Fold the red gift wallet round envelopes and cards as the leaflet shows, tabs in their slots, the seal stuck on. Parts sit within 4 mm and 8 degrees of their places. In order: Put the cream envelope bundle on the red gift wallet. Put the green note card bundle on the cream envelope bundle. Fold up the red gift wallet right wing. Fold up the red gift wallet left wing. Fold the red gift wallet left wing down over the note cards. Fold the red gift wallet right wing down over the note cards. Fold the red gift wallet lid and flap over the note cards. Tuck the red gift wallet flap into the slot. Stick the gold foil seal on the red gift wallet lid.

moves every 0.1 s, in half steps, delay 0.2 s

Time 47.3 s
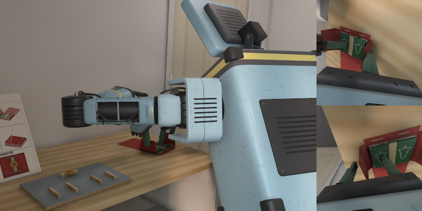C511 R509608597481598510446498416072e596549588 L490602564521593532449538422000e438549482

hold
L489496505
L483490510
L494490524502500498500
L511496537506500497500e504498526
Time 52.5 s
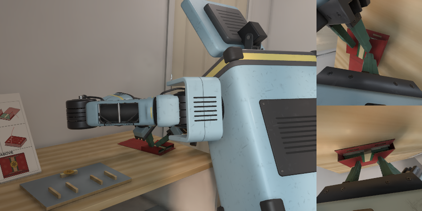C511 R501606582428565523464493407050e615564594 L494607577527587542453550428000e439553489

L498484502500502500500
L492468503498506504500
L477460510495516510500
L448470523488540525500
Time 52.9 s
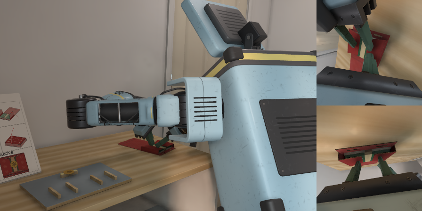C511 R501606582429565527464499407050e613564593 L494604577527587541451549428000e439553489

L425484533483560537500
L414490540478568542500e521468574
L415494546480572542500
L428502558485578533500
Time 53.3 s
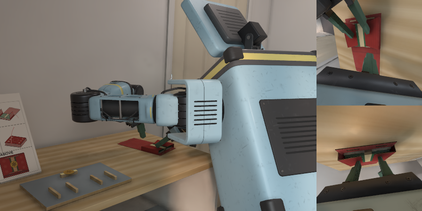C511 R501606582429565527464499407050e613564593 L482598583520595525422531445000e441548496

L444512565488584521500
L453516570491584515500
L457518572493582515500
L459524571495582516500e563498580
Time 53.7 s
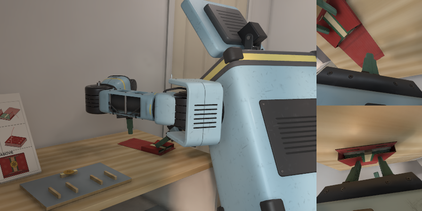C511 R501606582429565527464499407050e613564593 L468599595508599507400508499000e448545514

L462532563495576514500
L470546543497546510500
L482558522499516506500
L491552509
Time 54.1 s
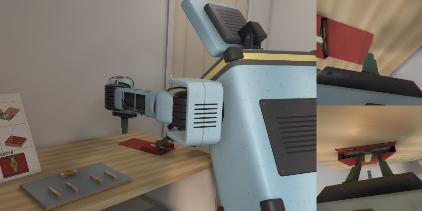C511 R501606582429565527464499407050e613564593 L460604609502600500415501552000e461545531

L496536504
L498518502500500500500
L498508502
hold
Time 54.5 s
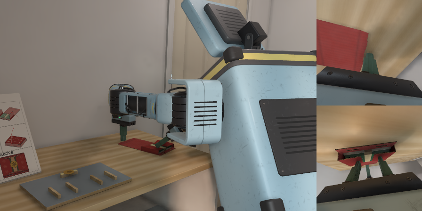C511 R501606582429565527464499407050e613564593 L458613611500600500416500555000e466550535

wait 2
L502504504
L504502504
L508502503
L510502497
L509502495
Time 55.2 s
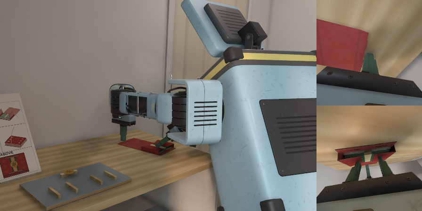C511 R501606582429565527464499407050e613564593 L459613611500600500416500555000e466550535

L507502495
L506500497
L506496497
L506488497
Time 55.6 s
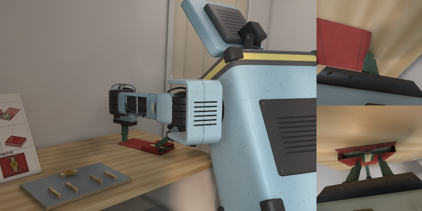C511 R501606582429565527464499407050e613564593 L460613610500600500416499555000e465550534

L504480496
L506470497
L509466495
L511462493e491476491
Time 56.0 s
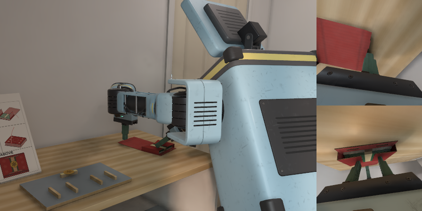C511 R501606582429565527464499407050e613564593 L461610610499600501416499555000e464549533

L515462491e491474493
L517462492
L519464490
L521466488
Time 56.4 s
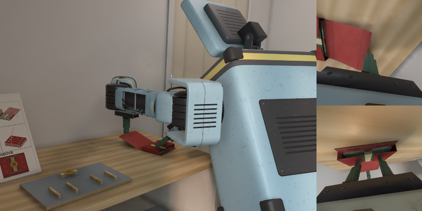C511 R501606582429565527464499407050e613564593 L463602609499600501416499555000e462544532

L523468486
L526470484
L523474486498502498500
L506480497497502494500
